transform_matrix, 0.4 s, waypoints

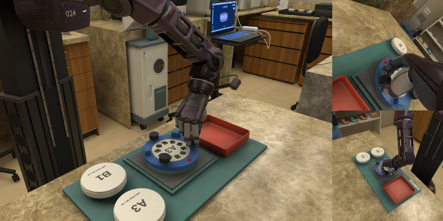R 550 -138 65, 0 1 -100, -11 -99 -1, 15, tips 12 25 104, 24 50 104, 9 55 104, -9 34 54, -18 33 48. Base. Camera 699 -678 427, -34 82 -45, 92 39 0
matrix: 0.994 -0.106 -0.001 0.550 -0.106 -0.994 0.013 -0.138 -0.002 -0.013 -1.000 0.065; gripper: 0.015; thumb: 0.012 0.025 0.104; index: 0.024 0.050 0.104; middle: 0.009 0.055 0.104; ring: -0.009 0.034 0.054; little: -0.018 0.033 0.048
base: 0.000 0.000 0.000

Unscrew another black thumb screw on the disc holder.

matrix: 0.744 0.669 -0.007 0.549 0.669 -0.744 0.011 -0.140 0.002 -0.012 -1.000 0.066; gripper: 0.000; thumb: 0.017 0.050 0.094; index: 0.018 0.041 0.101; middle: 0.005 0.042 0.099; ring: -0.009 0.034 0.051; little: -0.017 0.033 0.045
